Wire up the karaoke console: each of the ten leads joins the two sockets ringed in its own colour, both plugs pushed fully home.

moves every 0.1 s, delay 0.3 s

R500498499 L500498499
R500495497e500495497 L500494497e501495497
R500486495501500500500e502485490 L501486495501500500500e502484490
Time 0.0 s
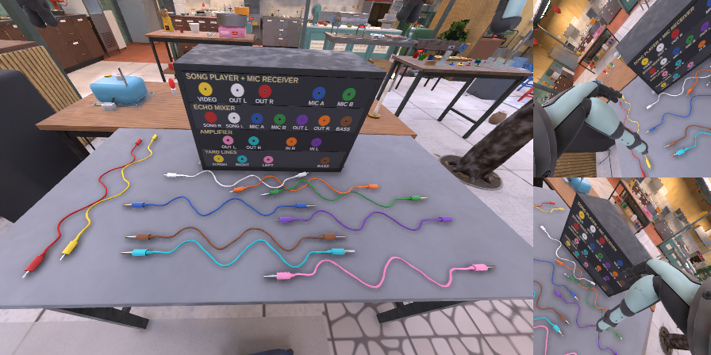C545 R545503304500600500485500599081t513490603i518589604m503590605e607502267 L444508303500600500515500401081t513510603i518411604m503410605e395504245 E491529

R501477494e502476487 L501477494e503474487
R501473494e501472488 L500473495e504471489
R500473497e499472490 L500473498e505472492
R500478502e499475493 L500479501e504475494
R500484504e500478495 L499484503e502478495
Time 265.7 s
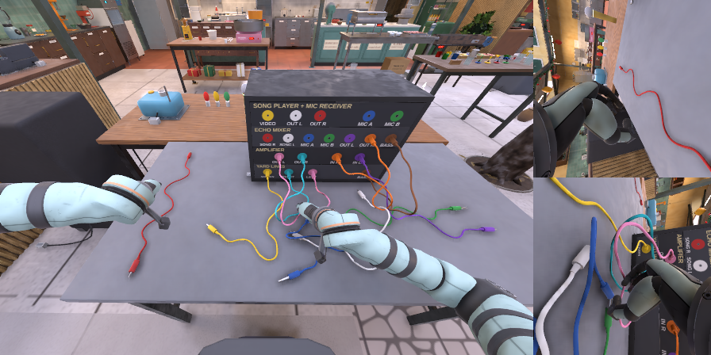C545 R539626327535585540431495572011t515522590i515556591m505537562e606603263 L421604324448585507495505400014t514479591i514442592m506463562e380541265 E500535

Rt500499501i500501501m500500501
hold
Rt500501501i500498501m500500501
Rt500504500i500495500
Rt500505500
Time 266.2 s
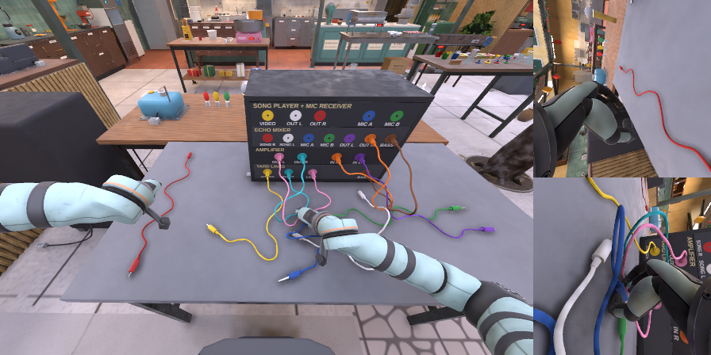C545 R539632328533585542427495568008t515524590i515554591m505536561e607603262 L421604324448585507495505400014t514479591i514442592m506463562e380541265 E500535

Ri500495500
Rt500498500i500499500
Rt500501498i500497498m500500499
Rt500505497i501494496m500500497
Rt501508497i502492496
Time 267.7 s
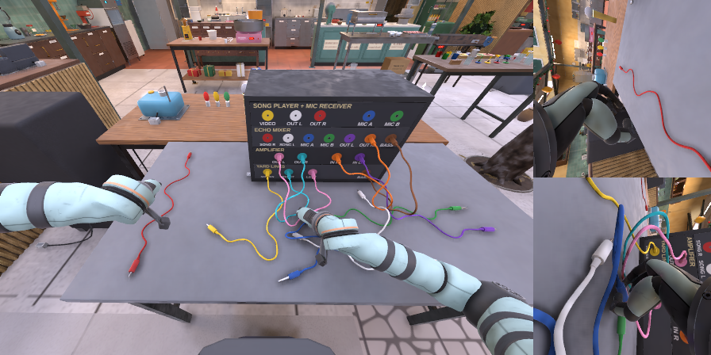C545 R539632328533585542427495568003t515527590i515549591m505536555e608603262 L421604324448585507495505400014t514479591i514442592m506463562e380541265 E500535

R500452482500497500500t501513494i501488493
R500449488500494500500t502515493i501487492m500500499
R500448494500491500500t503516492i499486491
R500448500500488499500t504517490i501484489
R500453508499485499500t504518490i503483488
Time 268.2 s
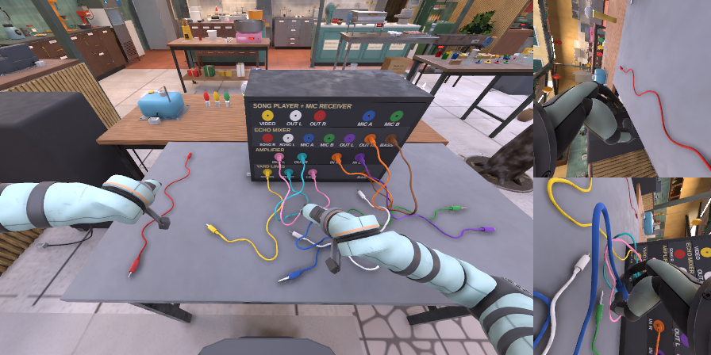C545 R539613318532585543426494567001t514528590i519548591m505537554e609599264 L421604324448585507495505400014t514479591i514442592m506463562e380541265 E500535

R500461515499483500500
R500472522500482501500
R500482527501482501500
R500488530501482500500
R499490532501482500500e488503510
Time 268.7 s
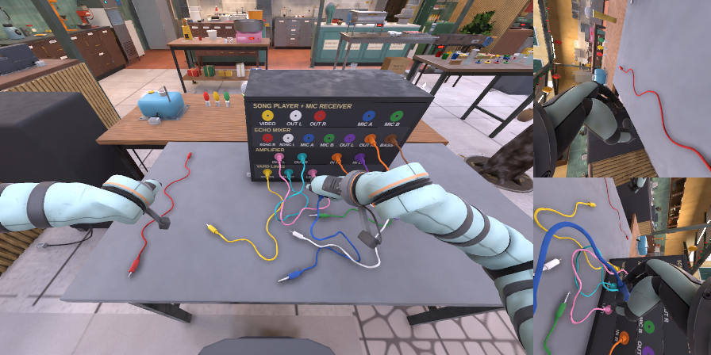C545 R538588321521585548412495547001t514529589i516548591m505537553e613582273 L421604324448585507495505400014t514479591i514442592m506463562e380541265 E500535

R499491533501482500500e485503512
R499493532501483500500e484499514
R500497531500488500500e483499514
R500502531500494500500
R500505527501498500500
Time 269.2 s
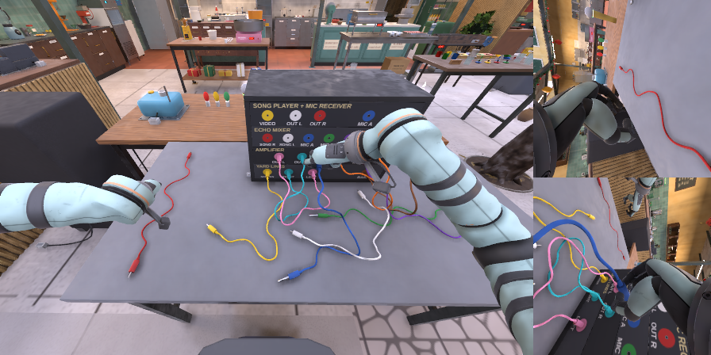C545 R537581338503585553401495514001t514529589i516548591m505537553e609581278 L421604324448585507495505400014t514479591i514442592m506463562e380541265 E500535

R501506522
R501503513
hold
Rt503516492i503484490
Rt502511495i502488493m500501499
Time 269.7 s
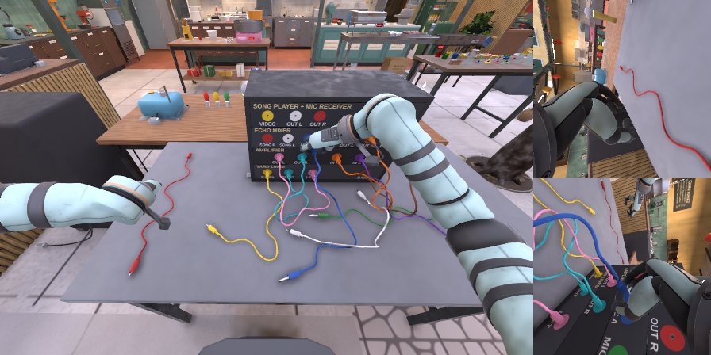C545 R537583354496585552400494501001t514529589i516548591m505537553e601581284 L421604324448585507495505400014t514479591i514442592m506463562e380541265 E500535

Rt501507497i501492496
hold
R501498499
hold
R501498499
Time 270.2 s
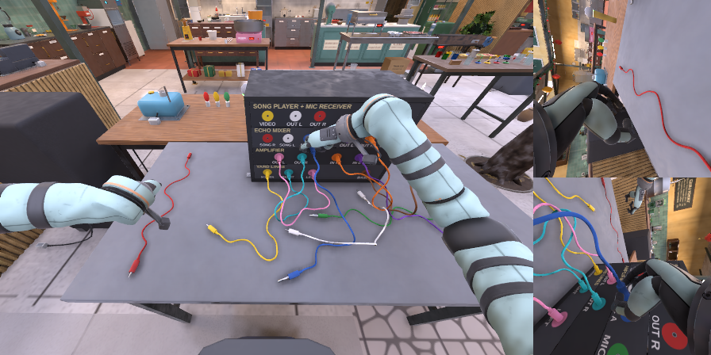C545 R537583356496585553400494502002t513529590i516548591m505538552e601581284 L421604324448585507495505400014t514479591i514442592m506463562e380541265 E500535

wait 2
R500499501498500500500
R500499503496500500500
R500499503496500500500
R500500503496500500500
R500500503495500500500
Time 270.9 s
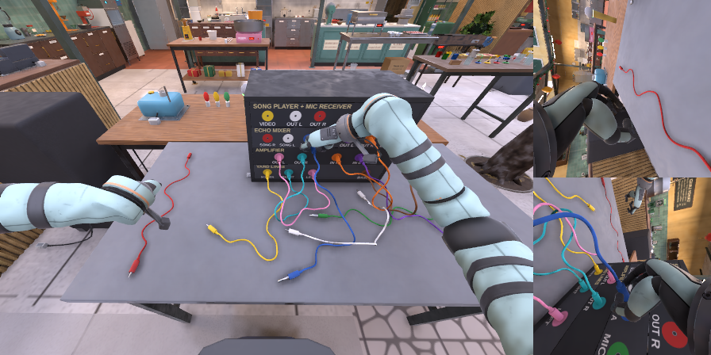C545 R537583356496585552400494502003t513528590i515548591m505538552e600581285 L421604324448585507495505400014t514479591i514442592m506463562e380541265 E500535

R500500503496500500500
R499499501498500500500
hold
hold
hold
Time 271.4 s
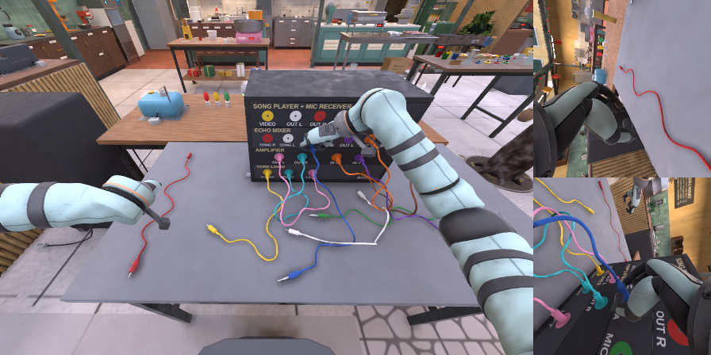C545 R537584358496590544400494502003t513528590i515548591m505538552e598578287 L421604324448585507495505400014t514479591i514442592m506463562e380541265 E500535

R501499499
R502499501
R501499502
R501499503
R500498503
R500498503
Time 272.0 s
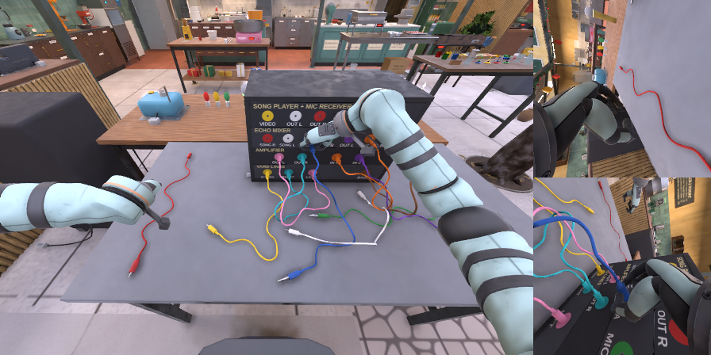C545 R537584359496590544400495502003t513528590i515548591m505538552e598578288 L421604324448585507495505400014t514479591i514442592m506463562e380541265 E500535

R500498503
R500498503
R500498502
hold
hold
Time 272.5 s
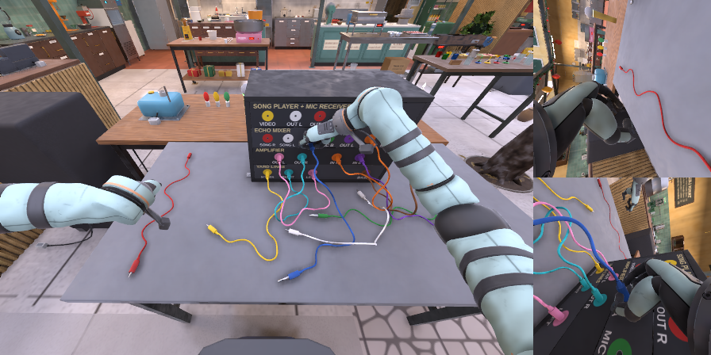C545 R537584361496590544400495502003t513528590i515548591m505538552e596577289 L421604324448585507495505400014t514479591i514442592m506463562e380541265 E500535

hold
R499498499t500507497m500500501
Ri501493496
R499498500t500506497
R499499501i501494497
R499499502t500506498
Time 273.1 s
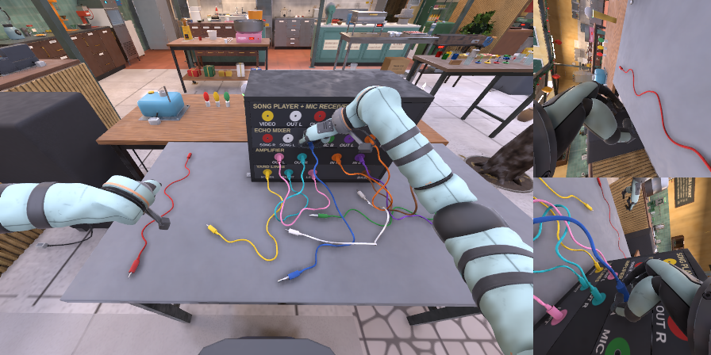C545 R537584362496590544400495502003t513528590i515548591m505538552e596577289 L421604324448585507495505400014t514479591i514442592m506463562e380541265 E500535

R500498503
R500498503t500507497i501493496
R500499503t500509497
R500499504t501510496i502491495
R501498504t501511495i502490494
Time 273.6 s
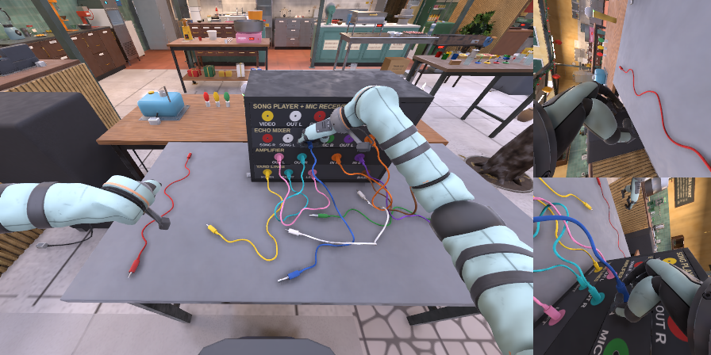C545 R536584363496590544400495502003t513527590i515548591m505538553e595576290 L421604324448585507495505400014t514479591i514442592m506463562e380541265 E500535

Rt500512495
R500499501i501489493
Rt500512495i500490494
hold
R500499499
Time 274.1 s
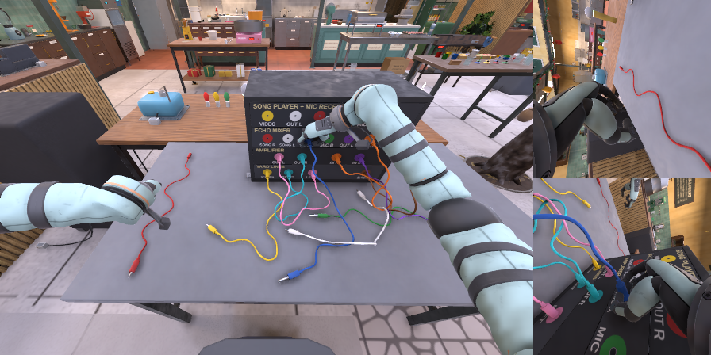C545 R536584365496590544400495502002t514528590i518547591m505538553e594576291 L421604324448585507495505400014t514479591i514442592m506463562e380541266 E500535

hold
hold
R500498500
hold
hold
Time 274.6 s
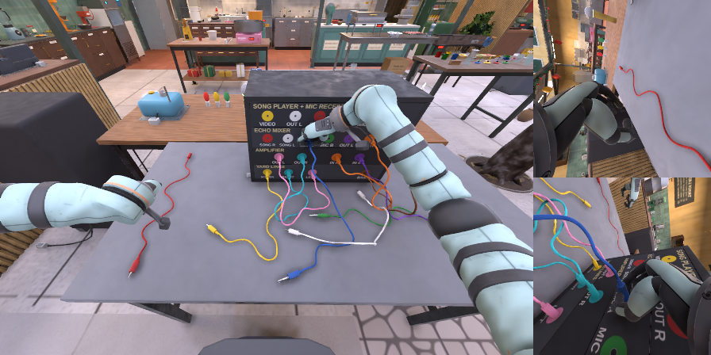C545 R536584365496590544400495502002t514528590i516547591m505538553e594576291 L421604324448585507495505400014t514479591i514442592m506463562e380541265 E500535

R501499501t501516491i503485489
R501499502t501518490i503483488
R501499504i504483488
R501499505
R501498505
R501498506
hold
